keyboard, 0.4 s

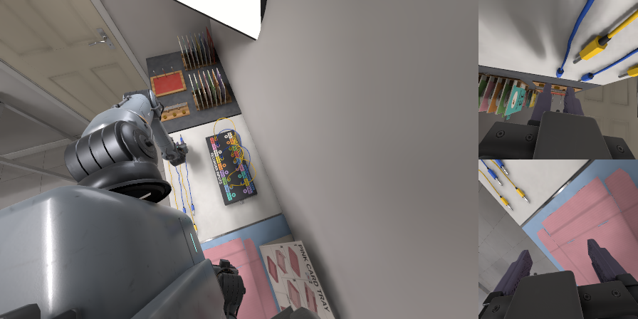R -85 766 -159, -27 96 5, 95 28 -17, 94. L -380 931 486, -23 62 75, -96 0 -29, 24. Head 64 68. Camera 994, 0 93 37, 100 0 0

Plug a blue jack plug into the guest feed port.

L> a12 f27 w35
